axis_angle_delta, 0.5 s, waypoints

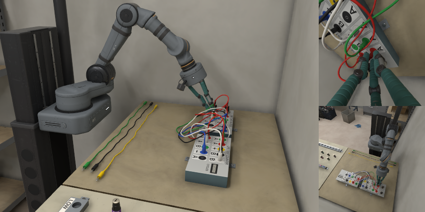R 611 182 895, 50 7 -86, -86 -10 -50, 14. Base. Camera 670 -971 1340, -23 90 -36, 97 25 1

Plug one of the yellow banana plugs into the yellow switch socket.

position: -0.6 0.0 1.3; gripper: 1.4
